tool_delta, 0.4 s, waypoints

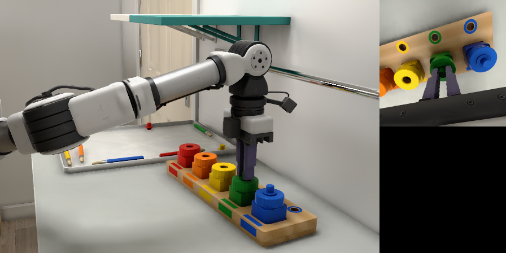R 113 308 807, 1 100 -1, 42 -1 -91, 13. Base. Camera 402, 0 26 97, 100 -1 0

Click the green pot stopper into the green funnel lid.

R500499500500500500516 B500500500
